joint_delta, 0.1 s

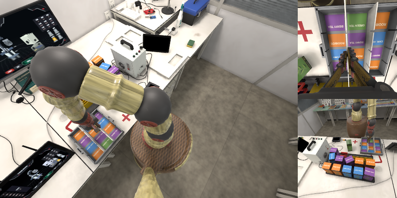R joints -22 11 40 111 -2 17 30, 425 159 91, 3 0 -100, 11 99 0, 2. Torso joints 234. Base. Camera 9 140 955, 23 -38 -89, -85 -53 0

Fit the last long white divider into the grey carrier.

R504519506488514494483498 B500500500
